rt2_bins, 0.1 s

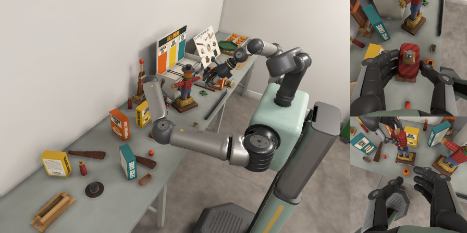R 451 -230 382, 56 26 -79, 36 -93 -5, 22, tips 0 -21 145, 23 19 146, 0 19 146, -23 19 146. L 652 -91 258, 10 -65 -75, -99 -13 -2, 38, tips 0 28 144, 23 -28 147, 0 -28 147, -23 -27 146. Base. Camera 75 910 1095, 34 -69 -63, -87 -49 6

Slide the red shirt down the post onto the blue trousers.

0 128 128 128 128 128 128 209 128 128 128 128 128 128 128 128 128 128 128 128 128 128 118 128 128 128 207 128 128 128 128 128 128 128 128 128 128 128 128 128 128 128
